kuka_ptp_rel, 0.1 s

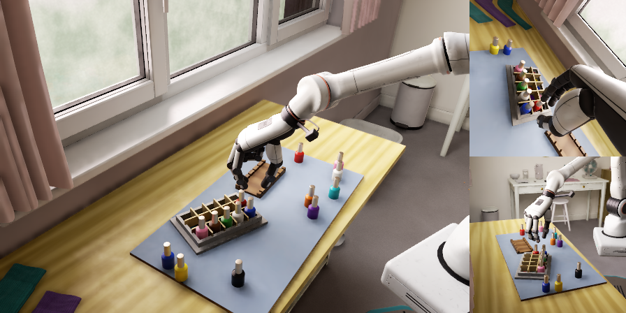R joints -32 5 114 17 32 -46, 504 358 121, 0 0 -100, 63 78 0, 33, tips 21 40 177, 34 93 178, 8 94 178, -14 58 90, -31 56 81. Torso joints 345. Camera -210 923 782, 69 -48 -54, -55 -83 3

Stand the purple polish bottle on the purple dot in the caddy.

PTP_REL {A1 2.00, A2 -2.58, A3 2.81, A4 3.06, A5 2.14, A6 -7.20}
GRIP(33.0)
SET_ring({ring_x 0.0, ring_y -0.3, ring_z 1.2})
SET_little({little_x -0.1, little_y -0.1, little_z 1.5})
